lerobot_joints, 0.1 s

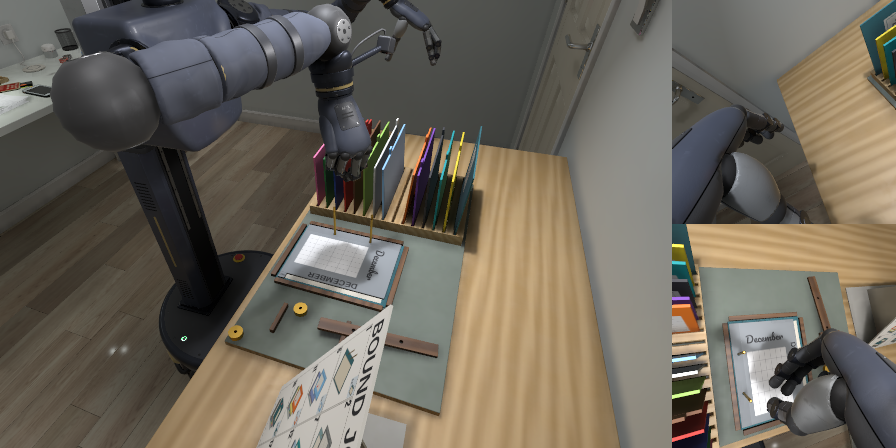R joints 112 43 -100 112 95 -93 111, 471 -157 207, -27 30 -91, 66 -63 -41, 8, tips 16 35 124, 24 58 125, 7 58 125, -10 40 66, -21 39 60. L joints 60 62 -30 115 65 -98 37, 514 325 249, 0 0 -100, -100 0 0, 96, tips 15 12 123, 21 -106 124, 4 -106 125, -12 -107 122, -28 -104 102. Torso joints 630. Base. Camera 634 -723 578, -23 72 -65, 96 29 -2
{"right_j1.pos": 112.4, "right_j2.pos": 43.4, "right_j3.pos": -99.7, "right_j4.pos": 111.7, "right_j5.pos": 94.5, "right_j6.pos": -92.9, "right_j7.pos": 111.1, "right_grip.pos": 8, "right_thumb_x.pos": 15.6, "right_thumb_y.pos": 35.1, "right_thumb_z.pos": 124.3, "right_index_x.pos": 23.8, "right_index_y.pos": 57.8, "right_index_z.pos": 125.5, "right_middle_x.pos": 6.5, "right_middle_y.pos": 58.1, "right_middle_z.pos": 125.3, "right_ring_x.pos": -10.0, "right_ring_y.pos": 39.9, "right_ring_z.pos": 66.2, "right_little_x.pos": -21.4, "right_little_y.pos": 39.0, "right_little_z.pos": 59.6, "left_j1.pos": 60.4, "left_j2.pos": 61.5, "left_j3.pos": -30.1, "left_j4.pos": 115.5, "left_j5.pos": 64.8, "left_j6.pos": -97.6, "left_j7.pos": 36.9, "left_grip.pos": 100, "left_thumb_x.pos": 15.1, "left_thumb_y.pos": 12.0, "left_thumb_z.pos": 123.1, "left_index_x.pos": 21.1, "left_index_y.pos": -105.7, "left_index_z.pos": 124.2, "left_middle_x.pos": 4.0, "left_middle_y.pos": -106.2, "left_middle_z.pos": 125.3, "left_ring_x.pos": -12.5, "left_ring_y.pos": -106.9, "left_ring_z.pos": 121.5, "left_little_x.pos": -28.1, "left_little_y.pos": -104.4, "left_little_z.pos": 102.2, "t1.pos": 630.4, "forward.pos": 0.0, "left.pos": 0.0, "turn_left.pos": 0.0}

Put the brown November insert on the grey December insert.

{"right_j1.pos": 114.5, "right_j2.pos": 39.0, "right_j3.pos": -99.7, "right_j4.pos": 113.2, "right_j5.pos": 91.9, "right_j6.pos": -92.4, "right_j7.pos": 109.2, "right_grip.pos": 8, "right_thumb_x.pos": 15.4, "right_thumb_y.pos": 35.2, "right_thumb_z.pos": 124.3, "right_index_x.pos": 23.7, "right_index_y.pos": 57.6, "right_index_z.pos": 125.4, "right_middle_x.pos": 7.3, "right_middle_y.pos": 57.9, "right_middle_z.pos": 125.2, "right_ring_x.pos": -10.1, "right_ring_y.pos": 39.8, "right_ring_z.pos": 66.2, "right_little_x.pos": -20.8, "right_little_y.pos": 38.4, "right_little_z.pos": 59.9, "left_j1.pos": 60.3, "left_j2.pos": 61.5, "left_j3.pos": -30.1, "left_j4.pos": 115.5, "left_j5.pos": 64.8, "left_j6.pos": -97.6, "left_j7.pos": 36.9, "left_grip.pos": 100, "left_thumb_x.pos": 15.1, "left_thumb_y.pos": 12.0, "left_thumb_z.pos": 123.1, "left_index_x.pos": 21.1, "left_index_y.pos": -105.7, "left_index_z.pos": 124.2, "left_middle_x.pos": 4.0, "left_middle_y.pos": -106.2, "left_middle_z.pos": 125.3, "left_ring_x.pos": -12.5, "left_ring_y.pos": -106.9, "left_ring_z.pos": 121.5, "left_little_x.pos": -28.1, "left_little_y.pos": -104.4, "left_little_z.pos": 102.2, "t1.pos": 630.2, "forward.pos": 0.0, "left.pos": 0.0, "turn_left.pos": 0.0}
